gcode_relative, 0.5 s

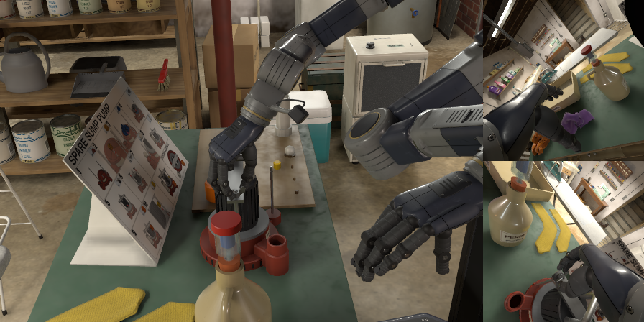R 537 45 204, 0 0 -100, 95 30 0, 19, tips 11 29 125, 24 62 126, 7 65 126, -10 40 66, -22 39 60. L 389 428 311, 26 8 -96, -96 1 -26, 96, tips 15 12 123, 21 -106 124, 4 -106 125, -13 -107 122, -28 -104 102. Base. Camera 669 916 789, -14 -85 -51, -98 19 -5

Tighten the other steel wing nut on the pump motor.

T1 G91 G1 X0.1 Y-2.3 Z0.0 A-0.2 B0.0 C10.3 S2.4
T1 M100 (thumb) -0.3 2.8 -1.5
T1 M100 (middle) 0.3 -2.1 -1.0
T2 G91 G1 X0.1 Y-0.3 Z0.1
